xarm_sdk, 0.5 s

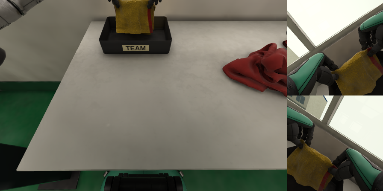R 819 -32 953, 38 21 -90, 90 15 41, 2, tips 25 33 125, 21 53 126, 6 48 124, -13 47 121, -28 49 110. L 823 109 953, 39 -19 -90, -90 13 -42, 4, tips 9 -34 124, 22 -52 126, 3 -55 128, -13 -49 123, -28 -49 109. Base. Head 0 41. Camera 202 0 1148, 54 0 -84, 0 -100 0
right.set_servo_cartesian([819.2, -31.7, 952.6, 155.2, -7.7, 103.3])
right.set_gripper_position(22)
right.move_thumb(24.7, 33.0, 124.6)
right.move_index(20.9, 52.9, 126.4)
right.move_middle(5.5, 48.0, 124.4)
right.move_ring(-12.5, 47.0, 121.4)
right.move_little(-28.0, 49.4, 109.6)
left.set_servo_cartesian([823.1, 109.0, 953.2, -155.1, -7.1, -101.3])
left.set_gripper_position(40)
left.move_thumb(9.3, -33.9, 124.0)
left.move_index(21.5, -51.7, 126.1)
left.move_middle(3.0, -55.1, 127.8)
left.move_ring(-12.7, -48.9, 122.6)
left.move_little(-28.0, -49.2, 109.5)
base.move(0.0, 0.0, 0.0)
head.move(0.0, 41.1)

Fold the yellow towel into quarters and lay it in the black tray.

right.set_servo_cartesian([819.2, -31.9, 952.8, 155.2, -7.7, 103.3])
right.set_gripper_position(0)
right.move_thumb(19.7, 70.5, 106.8)
right.move_index(18.6, 27.6, 114.3)
right.move_middle(4.6, 40.6, 120.1)
right.move_ring(-12.3, 47.5, 121.9)
right.move_little(-27.9, 49.3, 109.6)
left.set_servo_cartesian([823.6, 110.0, 953.5, -155.1, -7.1, -101.2])
left.set_gripper_position(0)
left.move_thumb(19.7, -71.7, 106.5)
left.move_index(18.9, -29.6, 115.5)
left.move_middle(4.6, -40.5, 119.6)
left.move_ring(-11.2, -42.4, 119.4)
left.move_little(-27.9, -49.5, 109.5)
base.move(0.1, 0.0, 0.0)
